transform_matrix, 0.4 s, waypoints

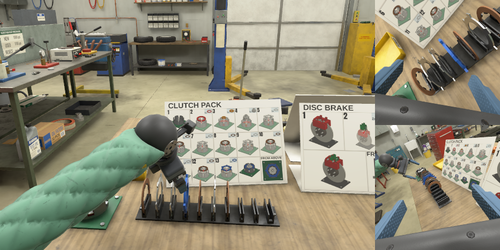R 702 -168 1122, 39 89 -22, 90 -42 -13, 110. L 761 422 974, 66 -11 -74, -69 -49 -54, 110. Base. Camera 61 390 1359, 94 -2 -35, -2 -100 -1
right matrix: 0.215 0.895 0.390 0.702 0.146 -0.425 0.893 -0.168 0.966 -0.135 -0.222 1.122; gripper: 0.110
left matrix: 0.306 -0.686 0.660 0.761 -0.866 -0.488 -0.106 0.422 0.395 -0.539 -0.744 0.974; gripper: 0.110
base: 0.000 0.000 0.000

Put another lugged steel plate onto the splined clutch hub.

right matrix: 0.214 0.895 0.391 0.702 0.146 -0.425 0.894 -0.170 0.966 -0.135 -0.222 1.122
left matrix: 0.165 -0.820 0.547 0.755 -0.986 -0.140 0.087 0.304 0.005 -0.554 -0.832 0.955
